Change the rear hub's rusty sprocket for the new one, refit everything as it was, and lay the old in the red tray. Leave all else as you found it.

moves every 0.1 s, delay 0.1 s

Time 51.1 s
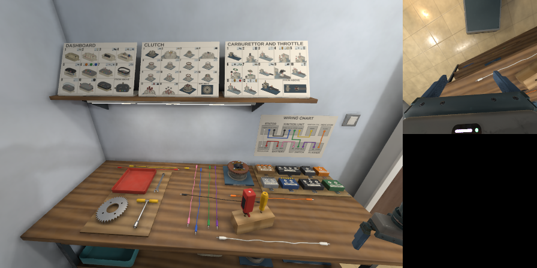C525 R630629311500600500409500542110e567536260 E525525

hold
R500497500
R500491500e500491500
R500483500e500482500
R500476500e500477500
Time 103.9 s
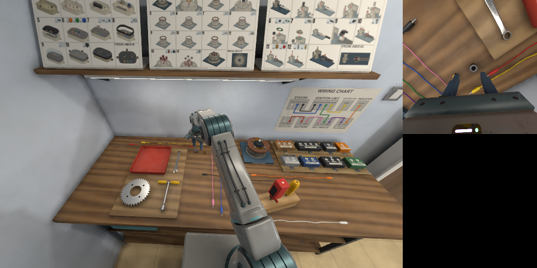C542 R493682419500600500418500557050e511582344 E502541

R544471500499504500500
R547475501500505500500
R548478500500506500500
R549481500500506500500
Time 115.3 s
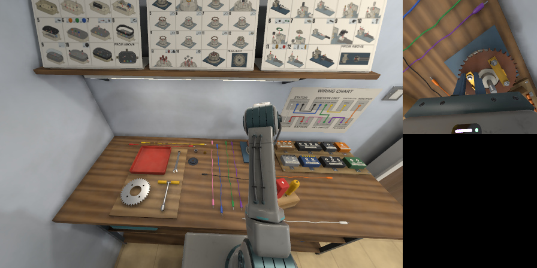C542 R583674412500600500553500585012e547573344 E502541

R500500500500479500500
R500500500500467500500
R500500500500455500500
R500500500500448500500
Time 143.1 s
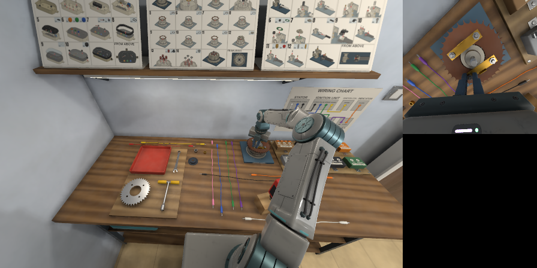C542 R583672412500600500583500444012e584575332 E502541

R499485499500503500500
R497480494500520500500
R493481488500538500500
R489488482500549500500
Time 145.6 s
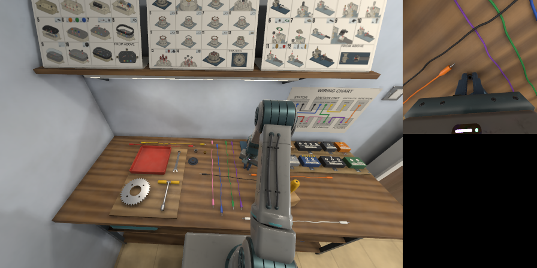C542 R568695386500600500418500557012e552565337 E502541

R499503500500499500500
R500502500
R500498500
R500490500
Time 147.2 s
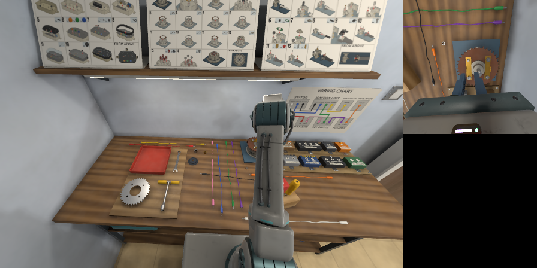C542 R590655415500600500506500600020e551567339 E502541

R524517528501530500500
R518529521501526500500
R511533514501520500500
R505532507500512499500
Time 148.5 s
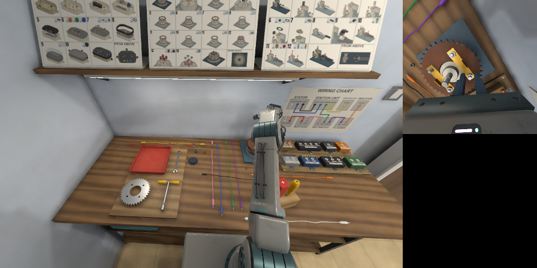C542 R599674427500600500554500584020e560594351 E502541

R500500500500484500500
R500500500500473500500
R500500500499461500500
R500500500499452500500
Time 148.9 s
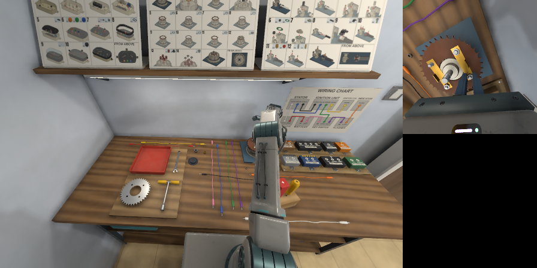C542 R600674427500600500533500594012e561594351 E502541

R500500499500448501500
R500500499500447501500
R500500499499447500500
R500500499499447500500
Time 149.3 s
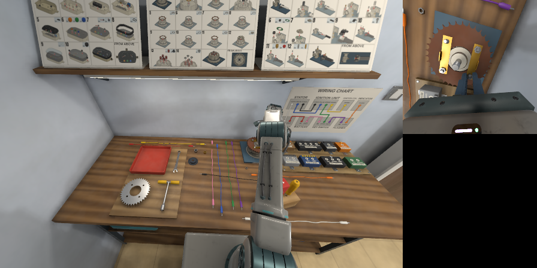C542 R600674427500600501470499595012e564593349 E502541

R500500499499447500500
R500500498499447501500
R500500498499447501500
R500500498499447500500
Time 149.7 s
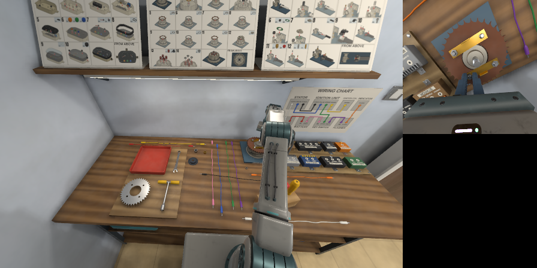C542 R599674427500600500411500546012e567592348 E502541

R500500498500447500500
R500500498499447500500
R500500498499448500500
R501500498499448500500
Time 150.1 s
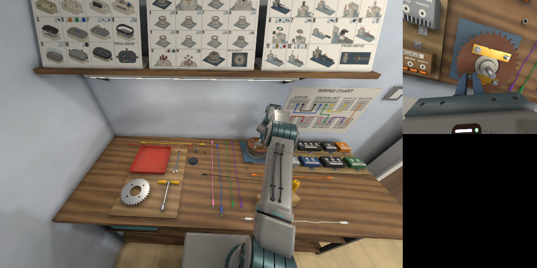C542 R599674427500600501408500461012e570592347 E502541

R501500498499447500500
R501500498499447500500
R501500498499447501500
R501500499499447501500
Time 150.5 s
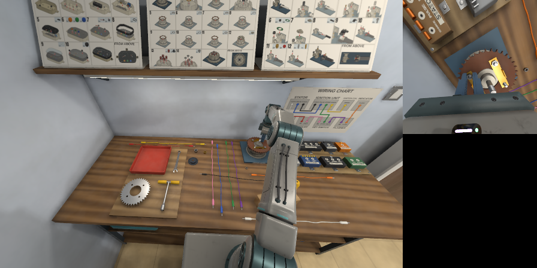C542 R599674427500600500454500411012e573592346 E502541

R501500499500447500500
R501500499500448500500
R501500499500448500500
R501500499500451500500
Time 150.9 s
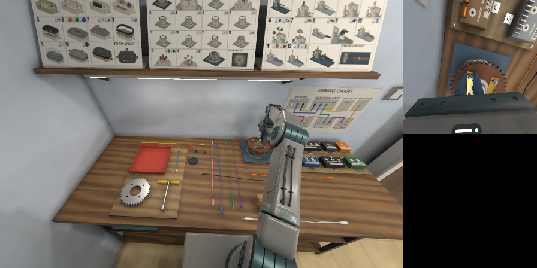C542 R599674427500600500530500405012e577592345 E502541

R501500499500469500500
R501500500500488500500
hold
hold
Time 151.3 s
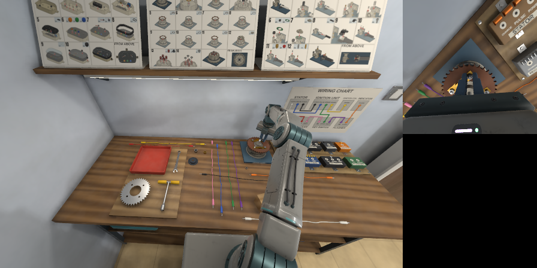C542 R599674427500600500577500436012e578593344 E502541

R501500500500503500510
R501500500500507500506
R500500500500516500500
R499500500500527500500
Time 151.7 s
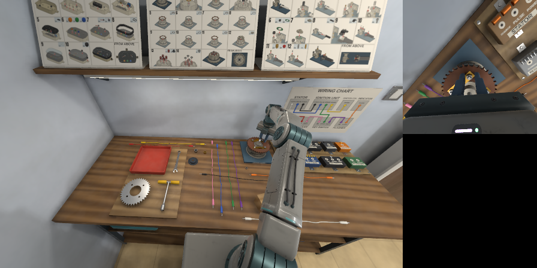C542 R599674427500600500574500433020e578593344 E502541

R499499500500539500500
R500500500500548500500
R500500500500552500500
R500500500500553500500
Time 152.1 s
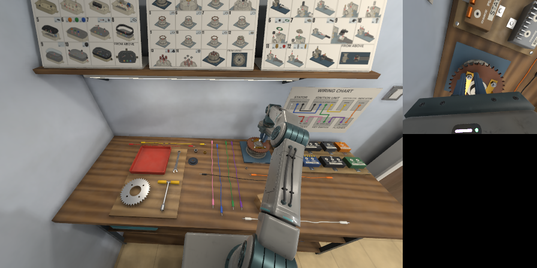C542 R599674427500600500529500404018e576592345 E502541

R500500500500552499500
R500500500500552499500
R500500500500553500500
R500500500500553500500
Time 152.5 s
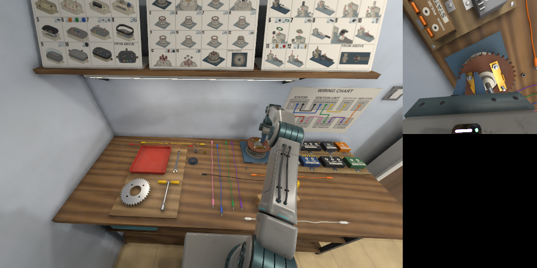C542 R599674427500600500454500411018e573592346 E502541

R500500500500552500500
R499500500500552500500
R500500500500553500500
R500500500500553500500
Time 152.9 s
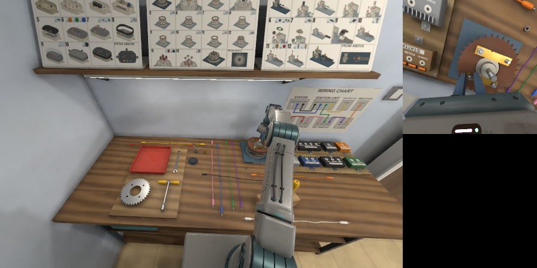C542 R599674427500600500405500470018e570592347 E502541

R500500500500553500500
R500500499500552499500
R500500499500552499500
R500500500500553500500
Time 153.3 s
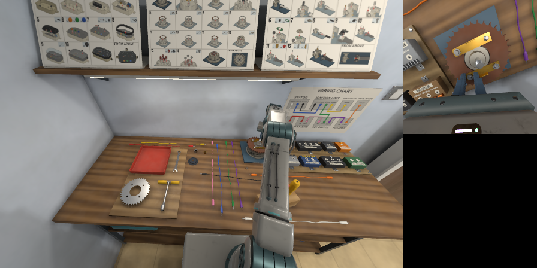C542 R599674427500600500411500546018e567592348 E502541

R501500500500553500500
R501500500500551500500
R500499500500545500500
R499499500500537500500
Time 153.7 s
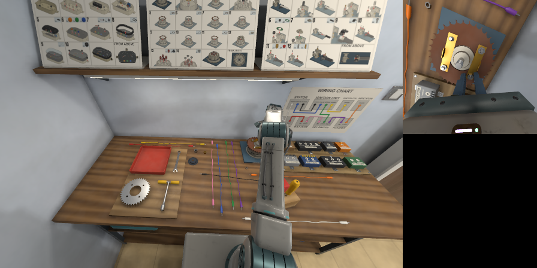C542 R600674427500600500468500595018e564593349 E502541

R500500500500529499500
R500500500500522499482
R500500500
R500500500501498500500
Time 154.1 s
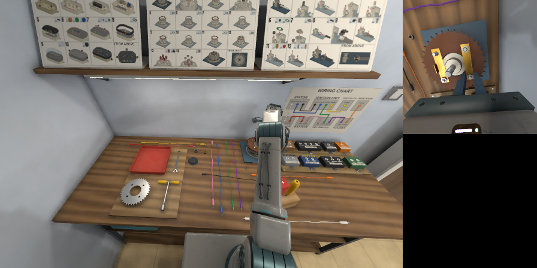C542 R600674427500600499514500599016e563594350 E502541

R500500499500485501500
R500500499500473501500
R500500499500460500500e501498500
R500500499500451500500
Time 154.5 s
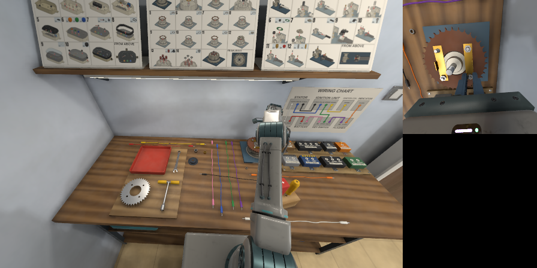C542 R599674427500600500495500600012e563593350 E502541

R500500499499448500500
R500500499499447500500
R500500499499447500500
R500500499499447500500
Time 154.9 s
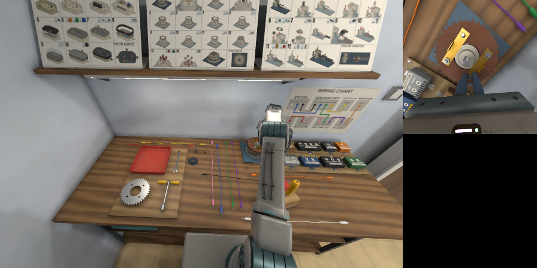C542 R599674427500600500429500570012e565593349 E502541

R500500499499447500500
R500500499499447501500
R500500499500447501500
R500500498500447500500
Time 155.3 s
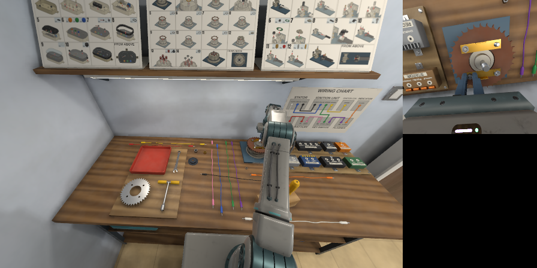C542 R599674427500600500400500500012e568592348 E502541

R500500498500447500500
R501500498499447500500
R501500499499447500500
R501500499499447500500
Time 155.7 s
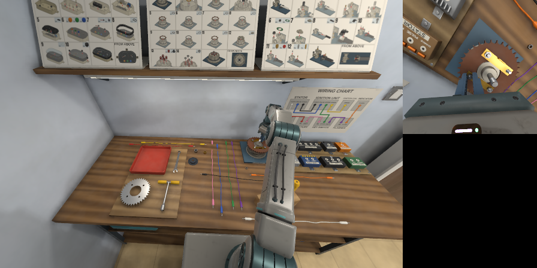C542 R599674427500600500430500429012e571592346 E502541

R501500499499447500500
R501500499500447500500
R501500499500447500500
R501500499500447500500
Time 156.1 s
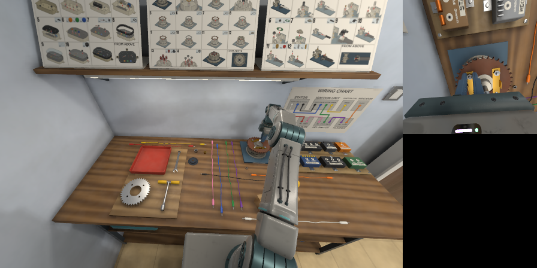C542 R599673427500600500501500400012e575592345 E502541

R501500499499448500500
R500500499499451500500
R500500500500469500500
R500500500500488500500
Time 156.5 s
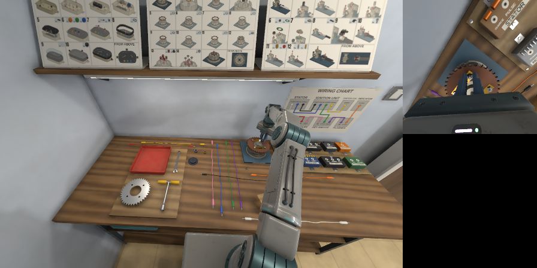C542 R599673427500600500570500428012e578592344 E502541

hold
hold
R501500500500503500510
R501500500500507500506
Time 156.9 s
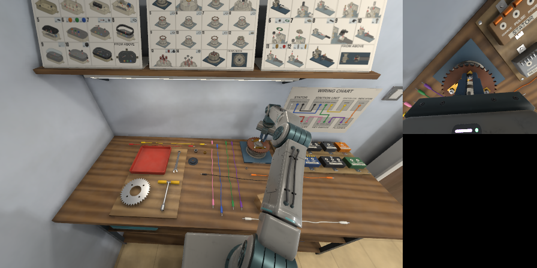C542 R599673427500600500577500436012e578593344 E502541

R500500500500516500500
R499500500500527500500
R499500500500539500500
R500500500500548500500
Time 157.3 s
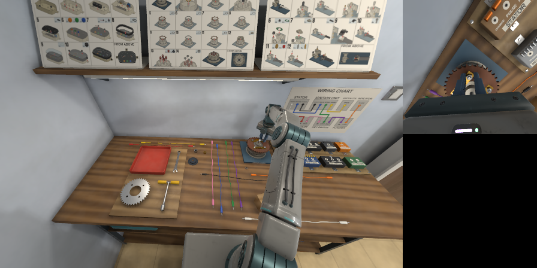C542 R599674427500600500560500420018e577593344 E502541

R501500500500552500500
R500500500500552500500
R500500500500552500500
R500500499500553499500
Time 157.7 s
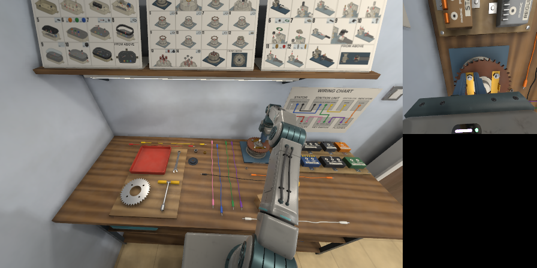C542 R599674427500600500490500400018e574592346 E502541

R500500500500553499500
R500499500500552500500
R500500500500552500500
R500500500500553500500
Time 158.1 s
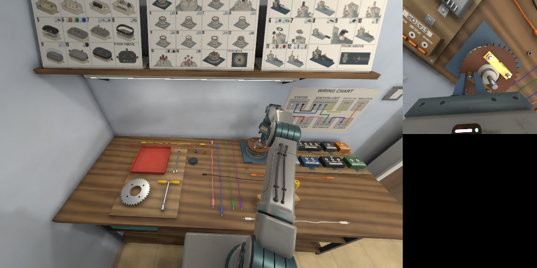C542 R599673427500600500423500436018e571592347 E502541

R500500500500553500500
R500500500500552500500
R500500499500552500500
R500500500500553499500
